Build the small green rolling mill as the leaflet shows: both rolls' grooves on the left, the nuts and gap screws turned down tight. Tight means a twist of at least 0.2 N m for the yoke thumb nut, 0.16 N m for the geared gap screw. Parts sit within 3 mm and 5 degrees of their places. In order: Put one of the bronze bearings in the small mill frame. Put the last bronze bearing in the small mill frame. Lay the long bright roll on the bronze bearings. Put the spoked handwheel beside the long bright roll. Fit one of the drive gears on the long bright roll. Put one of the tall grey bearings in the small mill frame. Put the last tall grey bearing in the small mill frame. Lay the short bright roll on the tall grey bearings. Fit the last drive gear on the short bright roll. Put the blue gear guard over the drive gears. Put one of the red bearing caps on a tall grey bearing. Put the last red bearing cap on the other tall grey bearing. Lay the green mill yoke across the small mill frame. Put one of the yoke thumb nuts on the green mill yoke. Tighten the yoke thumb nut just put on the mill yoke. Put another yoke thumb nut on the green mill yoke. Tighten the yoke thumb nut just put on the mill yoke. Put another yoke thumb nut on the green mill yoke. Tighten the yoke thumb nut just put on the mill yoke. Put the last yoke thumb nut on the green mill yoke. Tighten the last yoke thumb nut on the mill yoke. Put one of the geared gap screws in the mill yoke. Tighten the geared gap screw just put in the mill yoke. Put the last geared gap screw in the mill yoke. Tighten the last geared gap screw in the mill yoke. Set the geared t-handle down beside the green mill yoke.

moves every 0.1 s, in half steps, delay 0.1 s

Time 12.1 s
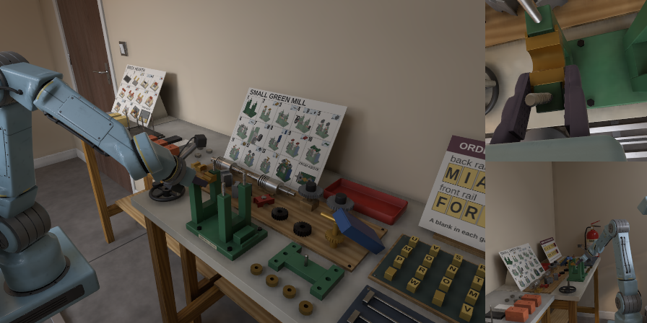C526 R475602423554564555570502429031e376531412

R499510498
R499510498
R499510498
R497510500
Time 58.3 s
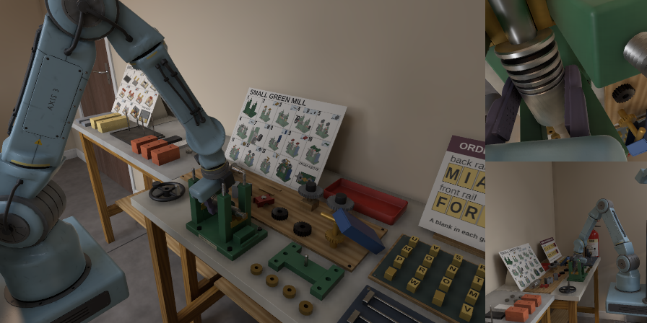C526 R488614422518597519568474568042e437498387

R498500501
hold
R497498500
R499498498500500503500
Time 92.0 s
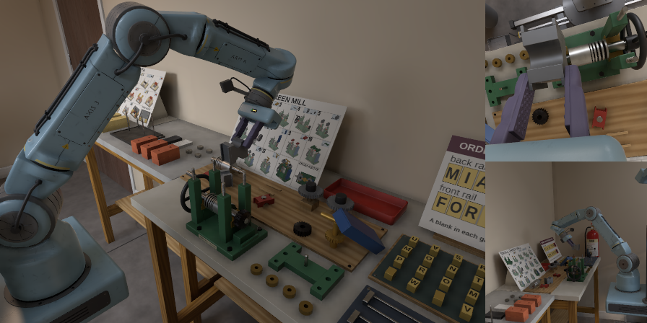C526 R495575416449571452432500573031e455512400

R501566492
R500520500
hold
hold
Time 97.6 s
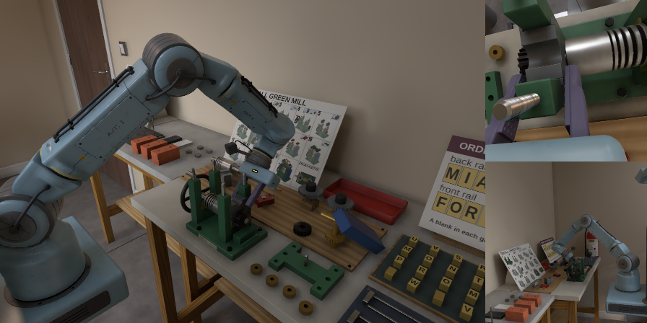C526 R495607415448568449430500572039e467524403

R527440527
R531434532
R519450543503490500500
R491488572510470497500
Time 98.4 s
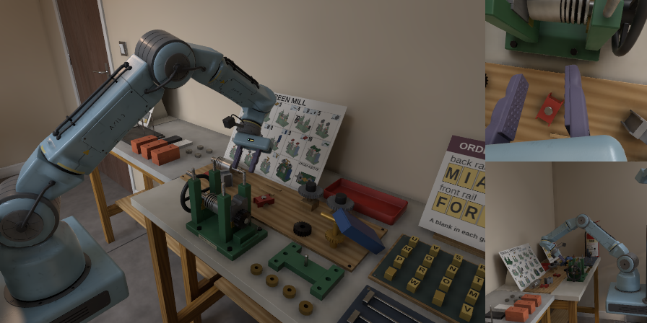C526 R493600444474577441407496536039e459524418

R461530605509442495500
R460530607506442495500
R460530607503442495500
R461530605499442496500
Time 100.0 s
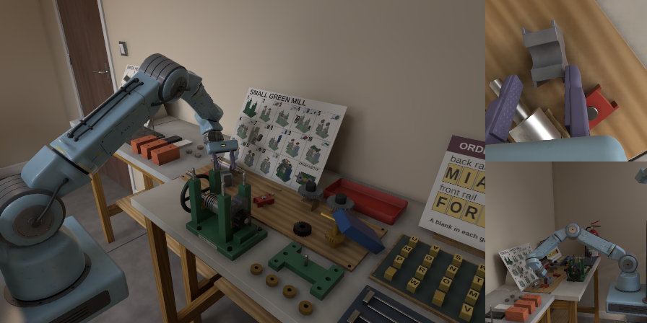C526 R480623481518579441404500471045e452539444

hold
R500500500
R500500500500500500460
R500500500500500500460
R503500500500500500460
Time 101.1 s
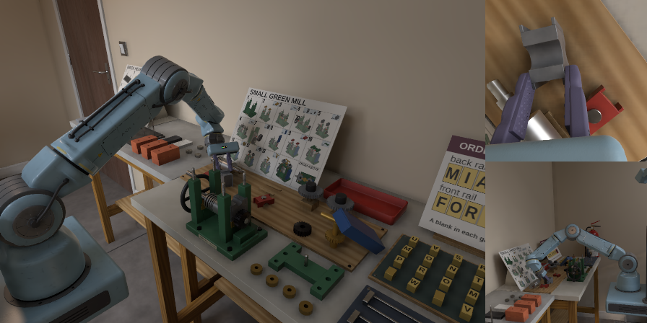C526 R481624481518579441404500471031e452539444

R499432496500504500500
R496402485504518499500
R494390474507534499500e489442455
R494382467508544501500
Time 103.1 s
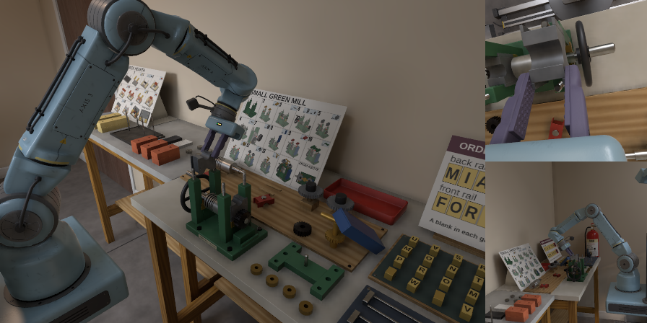C526 R475585434456579457430500572031e445506406

hold
R500500500
R500506500
R500510500498500501500
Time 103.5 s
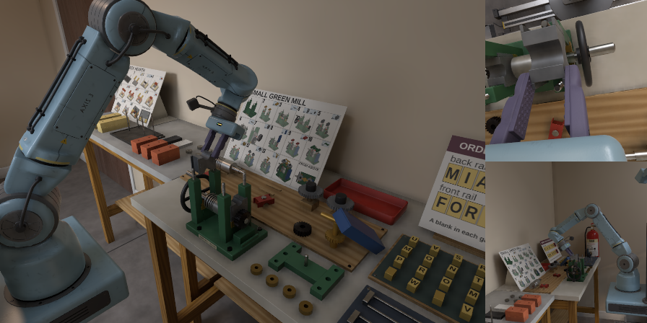C526 R475585434456579457430500572031e445506406

R500510500
R500508500
R500508500498500501500
R500510500
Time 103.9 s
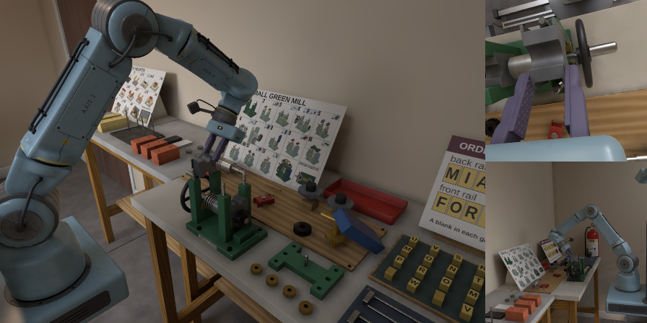C526 R475588434455578457430500572031e446507407

R500510500
R500508500
R500508500
R500510500
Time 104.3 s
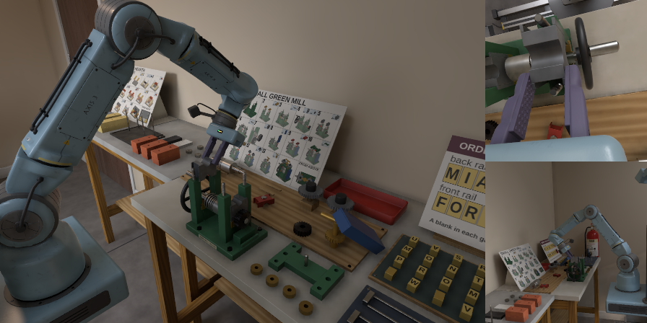C526 R475590434455578457430500572031e447508408

R500510500
R500510500
R500508500
R500508500
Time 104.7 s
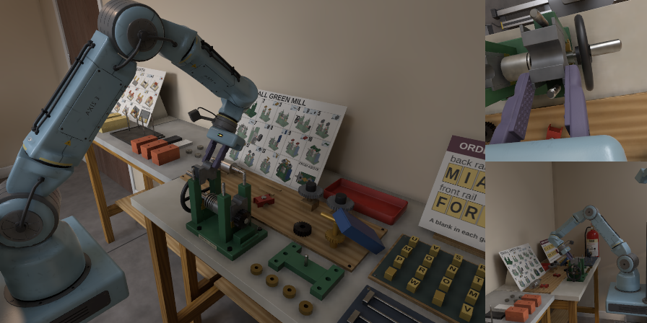C526 R475593434455578457430500571031e448509408

R500510500
R500510500
R500508500
R500508500
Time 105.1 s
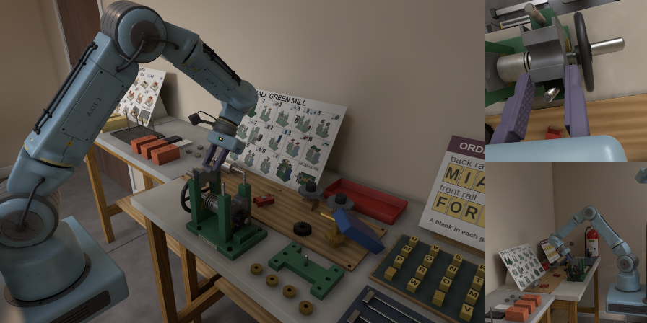C526 R475595434455578457430499572031e449510409

R500508500
R500510500
R500510500
R500508500
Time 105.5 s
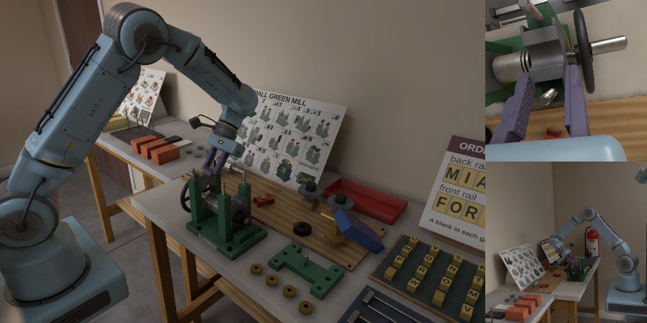C526 R475598434455578457430500572031e450511409

R500508500
R500510500
R500510500
R500508500
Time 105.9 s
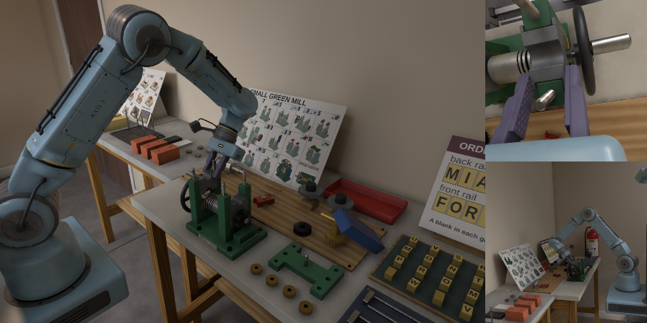C526 R475600434455578457430500571031e451512410

R500508500
R500508500
R500510500
R500510500
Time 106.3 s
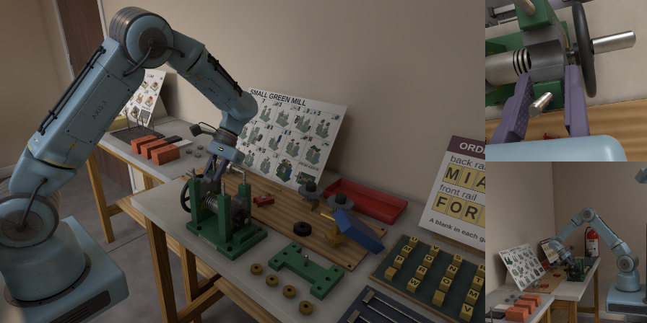C526 R475602434455578457430500572031e452513410

R500508500
R500508500
R500510500
R500510500
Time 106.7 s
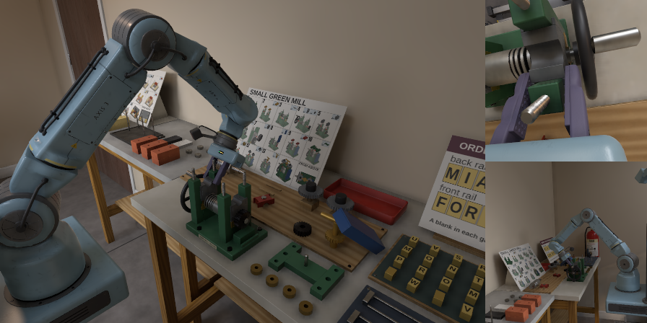C526 R475605434455578457430500571031e453514411

R500508500
R500506500
hold
hold
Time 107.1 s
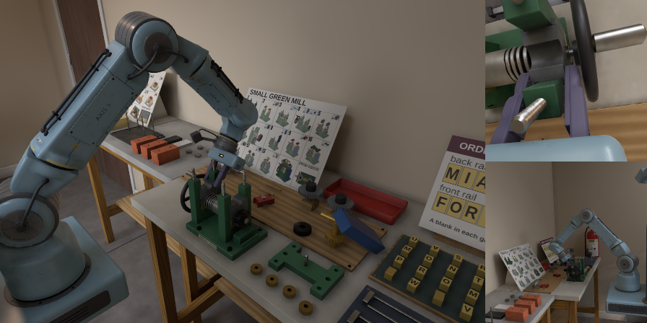C526 R475607434455578456430500572031e453514411

R500498500
R500498500500500500500
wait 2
R500500500500500500510
R500500500500500500508
hold
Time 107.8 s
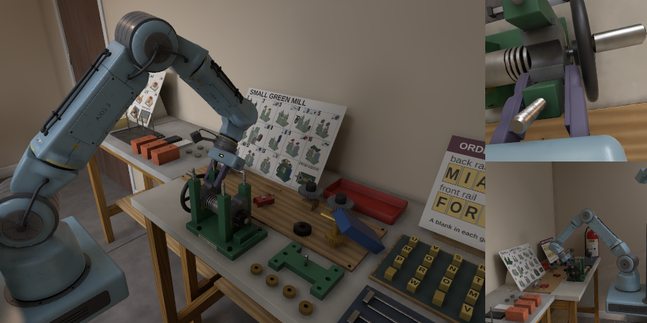C526 R475606434455578456430500572038e453514411

hold
hold
R500502500
R504490505
R515462516
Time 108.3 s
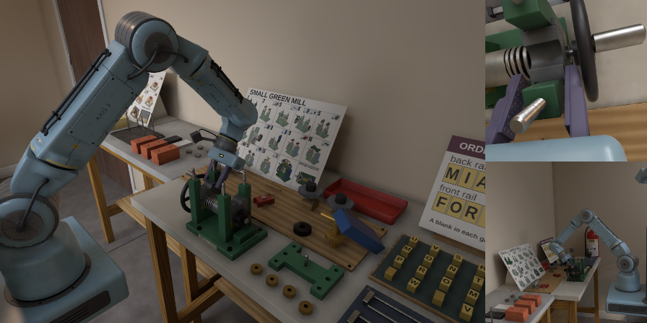C526 R475606434455578456430500572039e453514411

R524438524
R526428526
R510450528494494499500
R473504537478482498500
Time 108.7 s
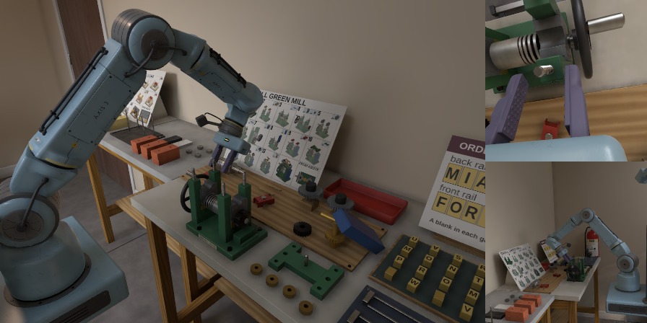C526 R480593439456578456430501571039e451513413

R442548546462472497500
R430562551456468497500
R439558533463472496461
R463550492
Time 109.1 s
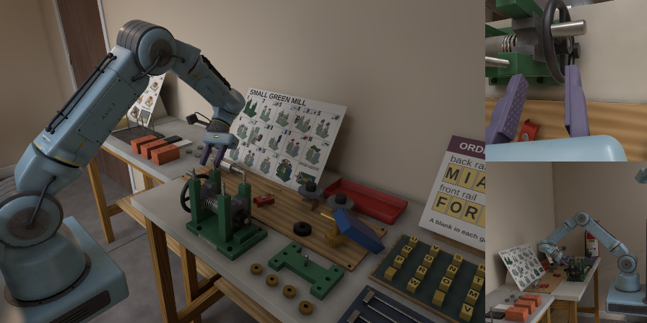C526 R468603449469563429417519553039e448522432

R483540457496496501500
R490534446500500500500
R490530459
R494516477
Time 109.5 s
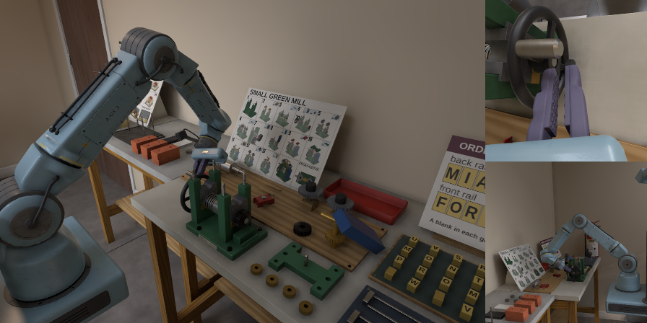C526 R464611441473560425415522548000e449522430

hold
hold
hold
R503500497
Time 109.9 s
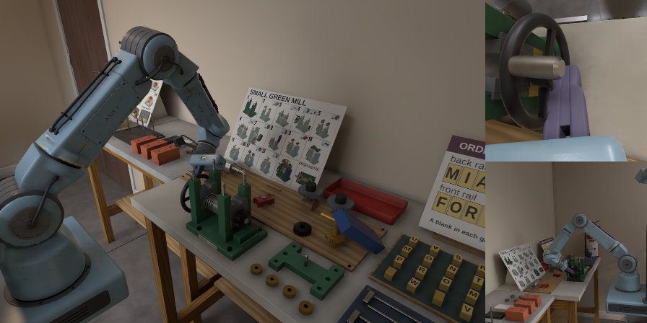C526 R463613439473560425415522549000e449521429

R506500495
R508500494
R508500494
R509500492
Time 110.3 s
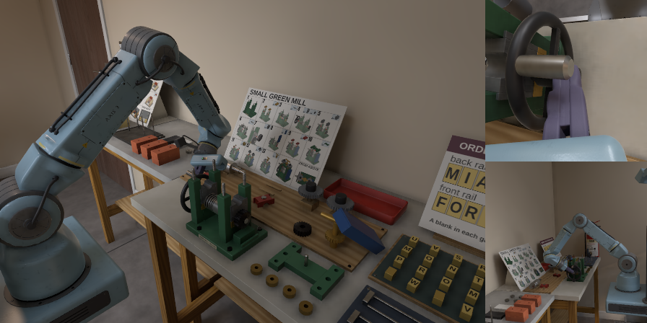C526 R465613438473560425415522549000e450521429

R508500491
hold
R503500497
R502500499
hold
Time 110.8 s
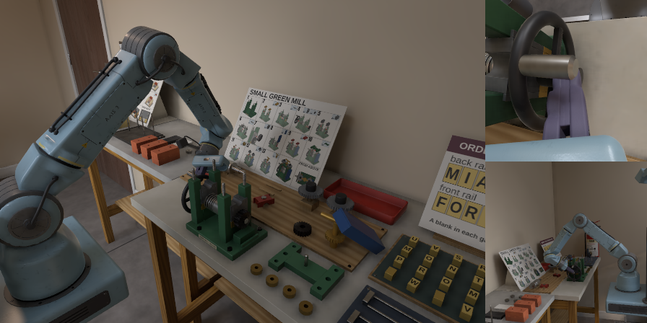C526 R466613437472560425415522549000e450521428

hold
R492500506
R484498515e498502504
R491484533
R508466548
R517458556
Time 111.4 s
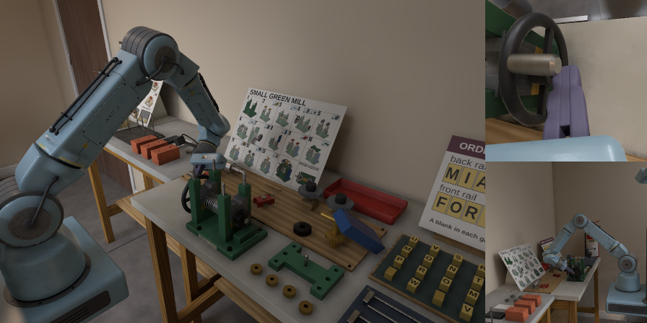C526 R464610442473560425415522549000e449522430

R519458556501500502540
R519478556516488510540
R518504555533474519540
R520518553542466523540
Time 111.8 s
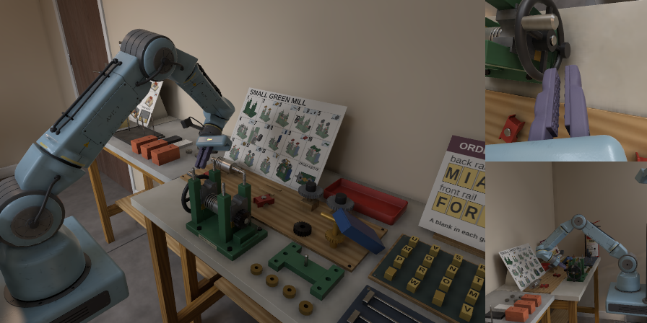C526 R469604455474565429412514545019e448523432

R519520556544462523531
R518520557545460521500
R519520556544458516500
R521520558544456513500
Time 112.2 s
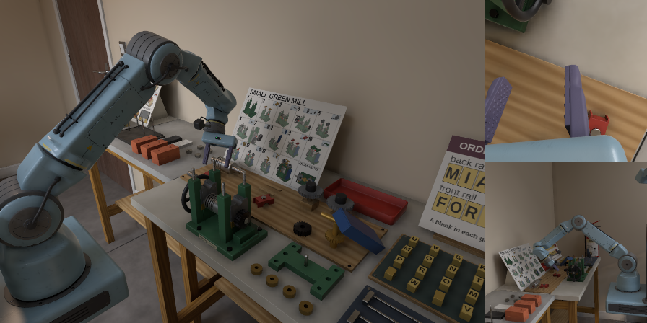C526 R473608467480582446402487517057e452525430

R519518559543454512500e525510483
R518518557540452509500
R521518558541452506500
R520518561540450502500
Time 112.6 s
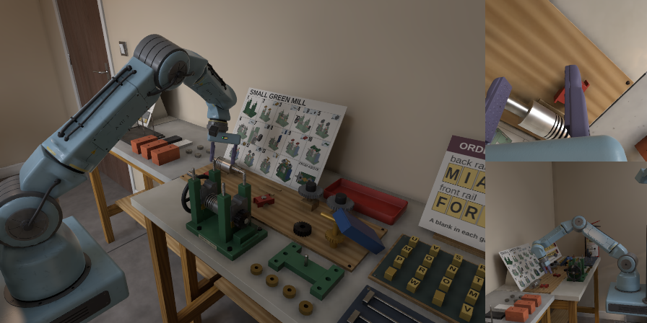C526 R477612480488594468405480477057e457527427

R519516559537450498500
R519516559537448496500
R519516556536450494500
R513512538523466494500
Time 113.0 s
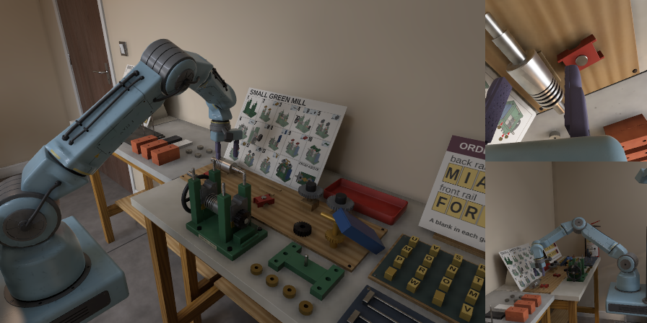C526 R481616493497600492422493438057e461530426

R504504515510486497500
hold
hold
R496522508
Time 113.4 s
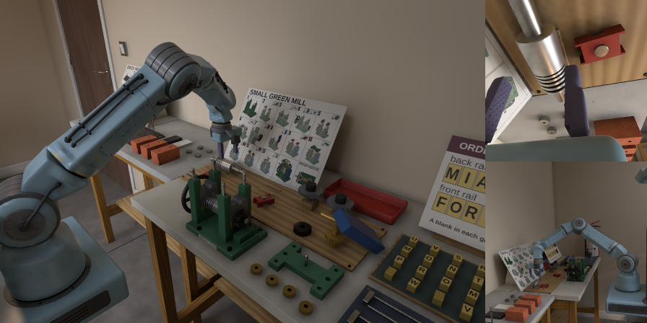C526 R482616496499600499429499430057e461531425

R490542516499500498500
R490548516499500498500
R492538512
R498534507e510522510
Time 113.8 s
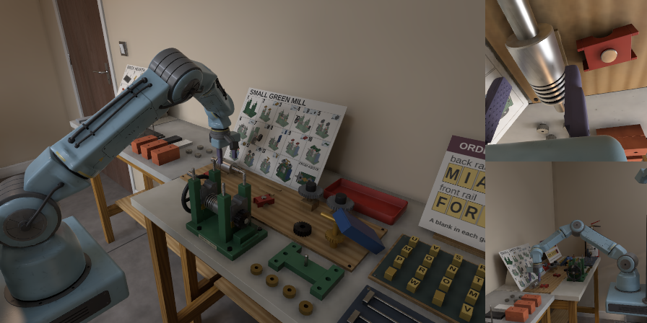C526 R480624499500600499429499430057e462535429

R502530506e511522507
R504518502e505512503
Re501502502
hold
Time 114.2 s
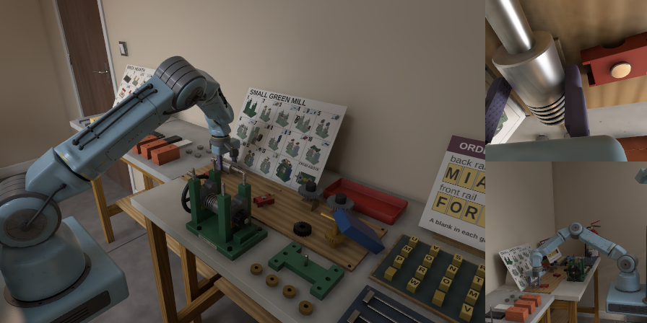C526 R481629499500600499429499430057e464538430

R501500502500500500460
R501500502500500500460
R501500502500500500460
R501500502500500500460
